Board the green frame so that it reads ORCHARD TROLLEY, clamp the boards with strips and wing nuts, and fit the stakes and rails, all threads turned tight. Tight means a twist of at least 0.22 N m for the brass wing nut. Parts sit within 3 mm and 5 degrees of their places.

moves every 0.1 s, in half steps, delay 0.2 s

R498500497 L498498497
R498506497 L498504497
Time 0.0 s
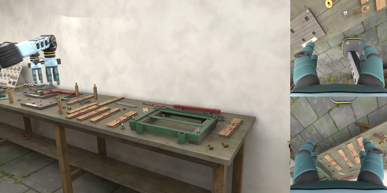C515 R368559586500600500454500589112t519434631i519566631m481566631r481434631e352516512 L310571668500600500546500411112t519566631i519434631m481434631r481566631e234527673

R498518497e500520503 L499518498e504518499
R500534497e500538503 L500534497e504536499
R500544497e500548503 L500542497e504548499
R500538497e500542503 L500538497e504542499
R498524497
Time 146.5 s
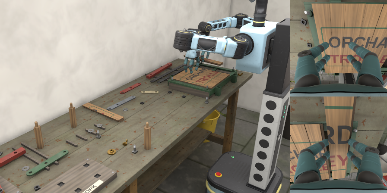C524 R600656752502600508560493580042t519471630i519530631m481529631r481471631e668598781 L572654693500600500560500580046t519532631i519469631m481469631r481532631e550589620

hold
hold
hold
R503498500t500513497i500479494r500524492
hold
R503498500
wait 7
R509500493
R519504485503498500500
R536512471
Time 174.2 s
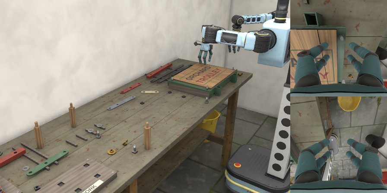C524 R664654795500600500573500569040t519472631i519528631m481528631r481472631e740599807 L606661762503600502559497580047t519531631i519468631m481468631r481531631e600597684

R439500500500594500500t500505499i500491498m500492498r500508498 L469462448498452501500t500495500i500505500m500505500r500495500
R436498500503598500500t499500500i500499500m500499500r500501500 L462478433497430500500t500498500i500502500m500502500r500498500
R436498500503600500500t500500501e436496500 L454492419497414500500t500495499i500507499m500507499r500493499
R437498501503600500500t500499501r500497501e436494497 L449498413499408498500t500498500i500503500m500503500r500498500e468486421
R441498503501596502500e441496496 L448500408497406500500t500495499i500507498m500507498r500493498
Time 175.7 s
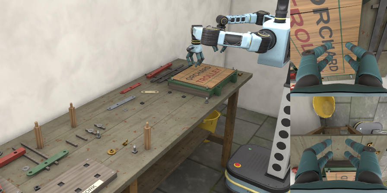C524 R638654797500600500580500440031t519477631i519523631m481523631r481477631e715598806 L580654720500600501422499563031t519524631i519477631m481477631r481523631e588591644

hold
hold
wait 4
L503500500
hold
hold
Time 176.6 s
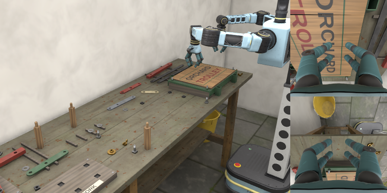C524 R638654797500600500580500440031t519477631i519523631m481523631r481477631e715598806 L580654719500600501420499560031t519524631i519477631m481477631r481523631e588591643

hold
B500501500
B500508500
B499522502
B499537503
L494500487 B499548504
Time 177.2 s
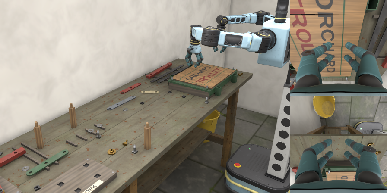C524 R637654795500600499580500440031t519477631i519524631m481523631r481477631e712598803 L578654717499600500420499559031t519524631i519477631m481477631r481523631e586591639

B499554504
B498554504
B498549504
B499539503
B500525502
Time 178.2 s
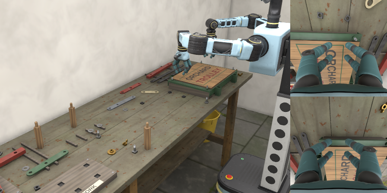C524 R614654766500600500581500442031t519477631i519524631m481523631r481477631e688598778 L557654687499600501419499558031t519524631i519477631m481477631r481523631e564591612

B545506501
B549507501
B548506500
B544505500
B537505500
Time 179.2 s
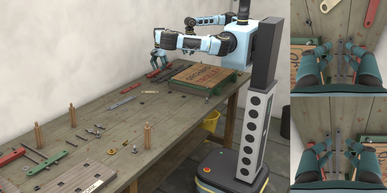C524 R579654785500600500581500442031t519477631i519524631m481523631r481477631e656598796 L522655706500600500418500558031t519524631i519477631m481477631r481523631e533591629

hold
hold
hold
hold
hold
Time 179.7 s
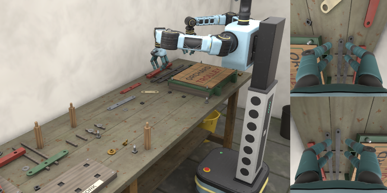C524 R579654784500600500581500442031t519477631i519524631m481523631r481477631e655598796 L523654705500600500418500558031t519524631i519477631m481477631r481523631e533591629

R506504501 L504504502
R509512505500502500500 L505512509500502500500
R514524512500504500500 L505522516500504500500
R520530515 L506526521500506500500
R518528514500504500500 L506524521
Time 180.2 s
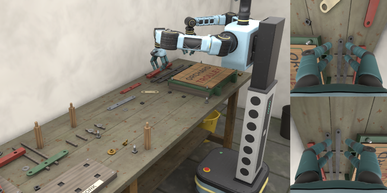C524 R580655785500600500581500442031t519477631i519524631m481523631r481477631e656599796 L523656706500600500419500558031t519524631i519477631m481477631r481523631e533592631

R515520509500504500500 L507518515500504500500
R510512503 L503510508
hold
R502500499
hold
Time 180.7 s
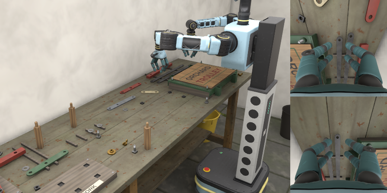C524 R583660787500600500580500439031t519477631i519524631m481523631r481477631e659601797 L524660710500600500420500561031t519524631i519477631m481477631r481523631e533593634

hold
R502498499
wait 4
R500504497494500505500t500501500i500499500r500501500 L503504500506500498500t500498499i500503499m500502499r500497499
R498512497487500510500 L503512500514500492500t500495499i500508498m500508499r500492498
R494526492473500521500 L505526503526500482500t500498500i500503500m500502500r500497500
R491536489464500529500 L505536503537500473500t500501501i500498501m500499501r500502501
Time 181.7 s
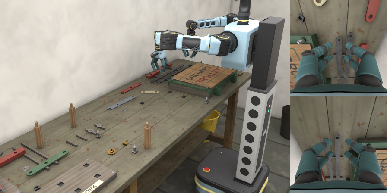C524 R583660787499600498580500439030t519477631i519523631m481523631r481477631e660601797 L524660710501600501420500561028t519523631i519478631m481477630r481522631e533594633

R490542490458502533500 L505542506544500468500r500504501
R491542492459502532500 L504542505542498469500
R493538495469502525500 L502538503533498477500
R496536495481500518500 L501536502522500485500
R498534497490500510500 L501536502
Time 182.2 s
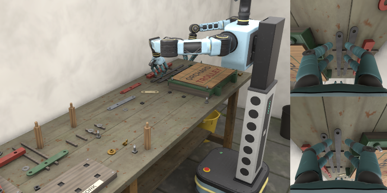C524 R580668785480594473579500439029t519478631i519523631m481523631r481477631e668608797 L525668712520594526420500560028t519522631i519478631m481478631r481522631e533603623

R500534497 L503536500
R500534497 L503534500
R502532499 L502532499
R502522499 L502522499
R502512499
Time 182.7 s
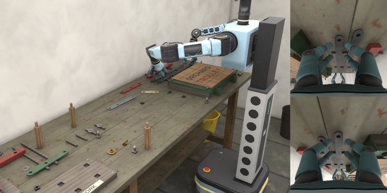C524 R579676784474591467579500439029t519478631i519523631m481523631r481477631e669611797 L525676713525591533420500561029t519522631i519478631m481478631r481522631e533607623

R503506498 L503504498
R506502495 L506502495
R509500493 L509502493
R513500490 L511502491
L509500493
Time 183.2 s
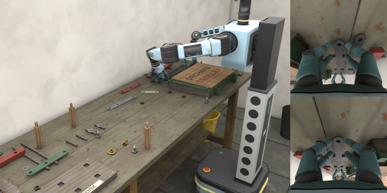C524 R580678784474591467579501439029t519478631i519523631m481523631r481477631e669612797 L526678712524591533420499561029t519523631i519478631m481478631r481522631e534607623

R506500495 L506500495
R503502498 L503502498
R500506500 L500506500
R498508501 L500508500
R498510501 L498508501
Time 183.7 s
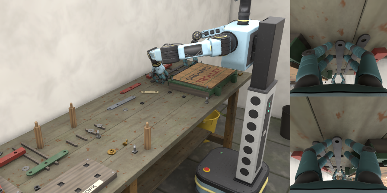C524 R581679783474591467579501439029t519477631i519523631m481523631r481477631e670612797 L527679711524591533420499560029t519523631i519478631m481478631r481522631e534607622

hold
hold
hold
Rt500506500i500496500m500496500r500505500 Lt500494500i500505500m500505500r500495500
hold
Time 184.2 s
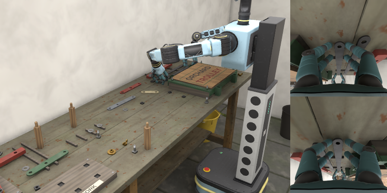C524 R581680784474591468579501439029t519477631i519523631m481523631r481477631e669612797 L527680712524591533420499561029t519523631i519477631m481478631r481522631e534608623

Rm500496500 Lt500494500m500505500r500495500
Rt500501499i500495500m500496500r500505500 Lt500500499i500506500m500505500r500495500
Ri500495500m500496500 L502504499i500506500m500505500r500495500
Rm500496500r500504500 Li500501500m500505500r500495500
Ri500500501m500496500r500505500 Lm500505500r500495500
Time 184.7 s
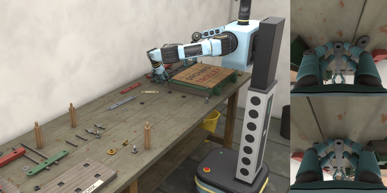C524 R581680784474591468579501439022t518481631i519520631m481518631r481483631e669612797 L527679712524591533420500561022t519519631i519481632m481484631r481516631e534608623

Rt500500501i500501500m500496500 Lm500505500r500495500
Rm500496500r500505500 Lt500501500m500505500r500495500
Rm500496500r500505500 Li500502499m500501499r500499499
Rm500496500r500505500 Lt500495499i500510497m500509496r500491496
Rt500502500i500499500m500499500r500501500 Lt500489497i500518494m500516492r500484492
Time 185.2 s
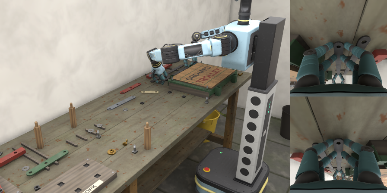C524 R581680784474591468579501439022t518481631i519520631m481512631r481489631e669612797 L527680712524591533420500560023t519520631i519481631m481489632r481511632e534608623

Rt500507498i500491498m500492497r500509496 Lt500486495i500522491m500521489r500479489
Rt500512496i500483494m500484493r500516492
Rt500515494i500478491m500479489r500521488
Rt500513494
R500500500 L500498500
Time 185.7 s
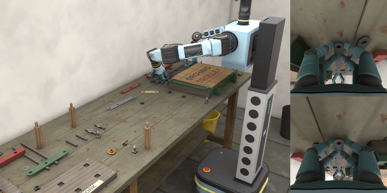C524 R581680783474591467579501439018t518484631i519518631m481512631r481490631e669612797 L527680712525591533420500561018t519517630i519483630m481489631r481511631e534608623

R500492500 L500492500
R500484500 L500484500
R502476499t500510496i500483493m500482491r500518491 L502476499t500493498i500514495m500515493r500485493
R503476498t500508497i500486495m500485493r500515493 L503476498t500492497i500515494m500516492r500484492
L503482498t500491496i500517493m500518491r500482491
R502490499t500509497i500485494r500516492 Lt500492497i500515494m500516492r500484492
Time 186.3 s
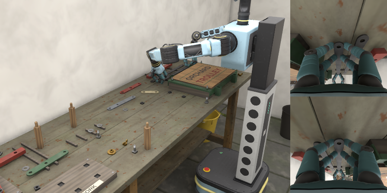C524 R580678784474591467579500439018t518484630i519518631m481512631r481490631e670611797 L526678712525591533420500560018t519518630i519483631m481489631r481511631e534607622

Rt500511496i500483493m500482492r500518491 L502496499t500490496i500517493m500518491r500482491
Rt500512495i500481492m500480490r500520489 Lt500489496i500519492m500520490r500480490
Rt500513495i500480492r500521489 Lt500488496i500520491m500521489r500479489
R503496498 L502496496
R503488498 L500486497
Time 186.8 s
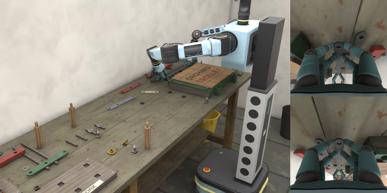C524 R580676784474591467579501439018t518484630i519518631m481512631r481490631e670611797 L527676712524591533420499561018t519518630i519483631m481489631r481512631e534607622

R502474499 L502474499
R502452499 L502452499
R502430499 L502430499e499470493
R502402499e501464504 L502402499e499460496
R503382498502500499500 L502382496
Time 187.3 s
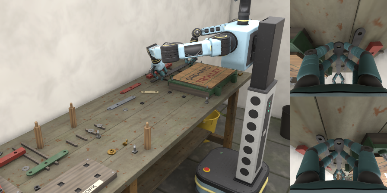C524 R580670784474591467579501439018t518484630i519518631m481512631r481490631e671609797 L527670712524591533420499560018t519517630i519483631m481489631r481511631e534604621

R508376491 L507374489
R515384480 L515382478
R525412467 L526412465
R531444458 L532444457497498500500
R530474461 L531472458
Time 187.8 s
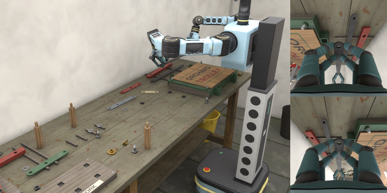C524 R582646781474591468579501439018t518484630i519518631m481512631r481490631e673602798 L528646709524591533420499560018t519517630i519483631m481489631r481512631e535596616

R522490470 L522490467
R514498482 L514498482
R507500492 L505500491500500500500
hold
hold
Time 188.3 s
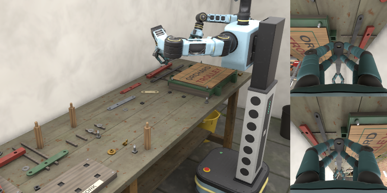C524 R586643775474591467579501439018t518484630i519518631m481512631r481490631e677601797 L533643703524591533420500560018t519518630i519483630m481489631r481511631e537596610

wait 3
L502498499
hold
hold
R508504494 L508504494
R516512488 L517514486
R530530476502500499500 L531530475
R542544467 L544544465
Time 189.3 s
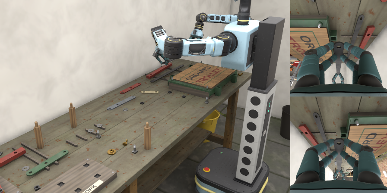C524 R587644775474591467579501439018t518484630i519518631m481512631r481490631e678601797 L533644703524591533420499560018t519518630i519483630m481489631r481512631e537596609

R553552461 L553552458
R555554459 L555554457
R545548467 L546550464
R533542477 L533544474
R519536485 L519536485
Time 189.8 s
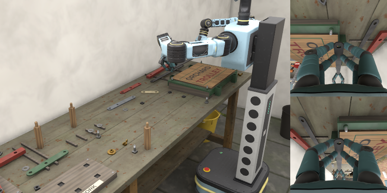C524 R597656767474591467580501439018t518484630i519518631m481512631r481490631e686603796 L544656694524591533420499560018t519517630i519483631m481489631r481512631e541599601

R511532491 L511530491
R506524495 L506524495
R503516498 L505518496
R502510499 L503512498
R502508499 L502508499
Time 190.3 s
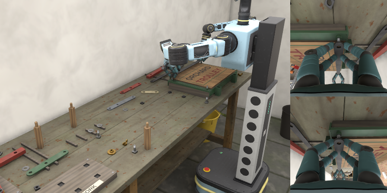C524 R599662766475591467580500439018t518484630i519518631m481512631r481490631e688605795 L545662693524591533420500560018t519517630i519483631m481489631r481512631e542601599

R502510499 L502508499
R502510499 L502510499
R502512499 L502512499
R502514499500500500500t500510496i500485494m500484492r500516492 L502514499500498500500t500491496i500515494m500516492r500484492
Rt500503499i500495498m500494498r500506498 Lt500497499i500505498m500506498r500494498
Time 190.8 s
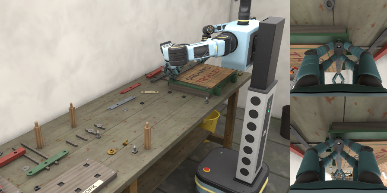C524 R599664766475591467580500439018t518484630i519518631m481512631r481490631e688605795 L545664693524591533420500560018t519517630i519483631m481489631r481512631e541602600

Rt500499500i500501500m500501500r500499500 Lt500501500i500499500m500499500r500501500
Rt500497500i500503500m500504500r500496500 Lt500503500i500497500m500496500r500504500
Rt500495500i500505500m500506500r500494500 Lt500505500i500495500m500494500r500506500
Rt500492500i500509500m500511500r500486500 Lt500507500i500492500m500487500r500512500
Ri500509500r500489500 Li500491501
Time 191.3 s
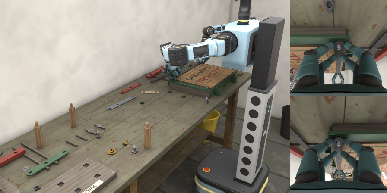C524 R599665766475591467580500439024t519480631i519521631m481515631r481487631e688606795 L545665693524591533419500559024t519521630i519481630m481486631r481514631e541602600

Rt500498500i500508500 Lt500500501i500492501
Li500494501m500497500
Ri500500501
Ri500498500
hold
R502500499i500497500
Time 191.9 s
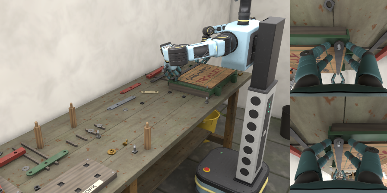C524 R599665766475591467580500439036t519476631i519528631m481524631r481476631e688606795 L545665693524591533419500559036t519524631i519472631m481476631r481524631e541602600

Ri500498500 Li500499500
Lt500500499
hold
Li500500501
R502494499 L502496499i500500501
R502486499 L502486499e498490501
R502472499i500499500 L502472499i500501500
R502454499i500497500 L502452499t500500501i500503500
R494444505502500499500t500501500m500497499r500504499 L492444503498502501500t500499500i500505499m500504499r500496499
R481442518505500496500t500505499i500492498m500491498r500509498 L477442516495502504500t500495499i500510497m500509497r500490497
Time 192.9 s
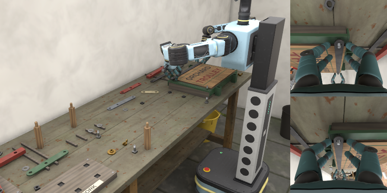C524 R599662766475591467580500439034t519476631i519526631m481524631r481476631e688605795 L545662693524591533419500559035t519524631i519473632m481476631r481524631e542601599

R456456538513498490500t500501500i500498500m500498500r500503500e437482514 L451456531487502510500t500499500i500502499m500499500r500499500
R432472559524498481500m500502501r500497501e400482515 L422472549475500517500m500497501r500503501
R413486574533498477500t500498501i500502501r500495501 L403488561469500522500t500502501i500497501
R404494581534500476500 L394494569466500524500e463468634
R407500579535500477500m500502500 L397500566467500526500r500501500e475472632
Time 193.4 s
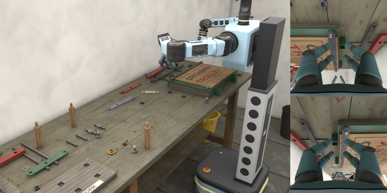C524 R591653773481595475580500440029t519477631i519522631m481521631r481479631e674602798 L536654698519595525420500560029t519523631i519478630m481478631r481522631e536597612

R416506571535500477500 L405504560468500528500
R431516557531500481500 L423514548473500524500
R449528542520500487500 L443528535482500516500
R470534526512500493500 L465534520
R486532514 L482532509
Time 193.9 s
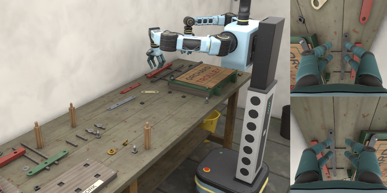C524 R573655788498600496580499441030t519476631i519523631m481523631r481477631e650599794 L516655711503600502420501560031t519523631i519477631m481477631r481523631e533593637

R497522505 L494522502
R502512499 L500512500
hold
hold
hold
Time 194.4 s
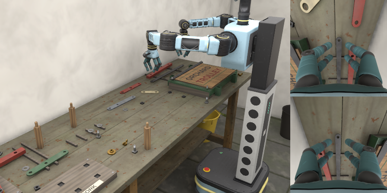C524 R570660791501600500580500441030t519476631i519523631m481524631r481477631e647601793 L512660713501600500420500560031t519523631i519477631m481477631r481523631e533595639

hold
L502498499
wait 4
R502504499495500504500 L502504499505500496500
R499510498487500510500 L503510500511500491500
R496522495476500519500 L505522503523500484500
R495532494467502526500 L508532507534498476500
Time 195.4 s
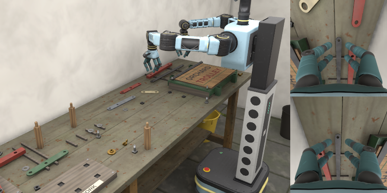C524 R570661791499600499580500441030t519476631i519523631m481524631r481477631e648602794 L512661713501600502420500560031t519523631i519477631m481477631r481523631e533596639

R494538492461502531500 L508538507540498471500
R495540491459502532500 L507538505540498471500
R497536492465502527500 L505536503534498476500
R498532494475502520500 L505534503525500483500
R499532498 L504532502
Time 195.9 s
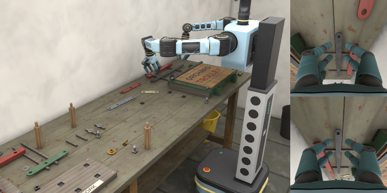C524 R568668789481595475580500440030t519476631i519523631m481524631r481477631e656609795 L514668715519595525420500560031t519523631i519477631m481477631r481523631e533604631

R500532497494500505500 L503532500
R500534497 L503532500
R503534498 L502532499
R502532499 L502530499
R502528499 L502528499
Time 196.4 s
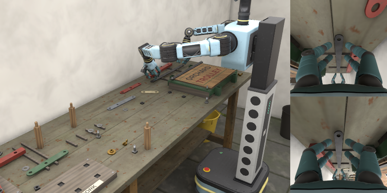C524 R568675789475591467580500440030t519476631i519523631m481524631r481477631e657613795 L514675716524591533420500560031t519523631i519477631m481477631r481523631e533608630

R502522499 L502522499
R502514499 L502516499
hold
hold
hold
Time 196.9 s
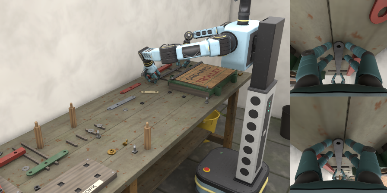C524 R568680789475591467580500440030t518477631i519523631m481524631r481477631e656615794 L514680716524591533420500560030t519523631i519477631m481477631r481523631e533610631

Rt500505500i500496500m500495500r500506500 Lt500495500i500505500m500505500r500495500
hold
Rt500505500i500495500m500495500 Lt500495500m500506500r500495500
Rt500506500i500495500m500495500r500506500 Lt500494500i500505500m500506500r500495500
R502504499t500506500i500495500m500495500r500506500 Lt500494500i500505500m500505500r500495500
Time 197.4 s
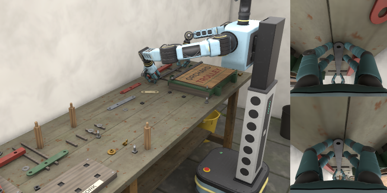C524 R568680789475591467580500440025t518480631i519521631m481519631r481482631e656615794 L514680716524591533420500560024t519520631i519480631m481481631r481519631e533610631

Rt500501500i500495500m500495500r500506500 Lt500496500i500502500m500506500r500495500
Ri500499500m500495500r500506500 Lt500500499i500500499m500506500r500495500
Rm500495500r500506500 L503504498t500500499m500506500r500495500
Rm500495500r500506500 Lm500506500r500495500
Rm500495500r500501500 Lm500501500r500495500
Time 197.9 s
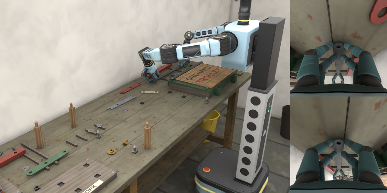C524 R568679789475591467580500440021t518482632i519519631m481512631r481489632e656615794 L514680716524591533420500560022t518519631i519481631m481489632r481512631e533610631

Rt500504499i500495499m500495498r500506497 Lt500496499i500504499m500506497r500495498
Rt500510497i500487496m500488494r500514493 Lt500491497i500512496m500514493r500487494
Rt500515494i500479491m500480489r500522488 Lt500486495i500520493m500521489r500480490
Rt500514494i500478491m500478489r500523488 Lt500486495i500520492m500522489r500479489
R500502500m500478489r500522488 L502500499
R500496500 L502496499
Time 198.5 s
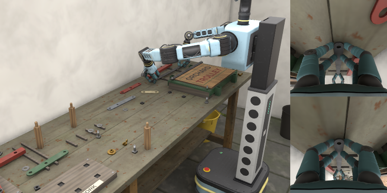C524 R568680788475591467580500440018t518484631i519518631m481512632r481490632e656615794 L514680716524591533420500560018t518517631i519483630m481489632r481511632e533611631

R500488500 L502488499
R500480500 L502480499
R502474499t500509497i500485495m500484493r500516492 L502472499t500489496i500516494m500519491r500482491
R504478499 Lt500491497i500513495m500516492r500485493
R504486499t500510496i500483493m500482491r500518491 L503484498
Rt500512495i500481492m500480490r500520490 Lt500490496i500515494m500519491r500483492
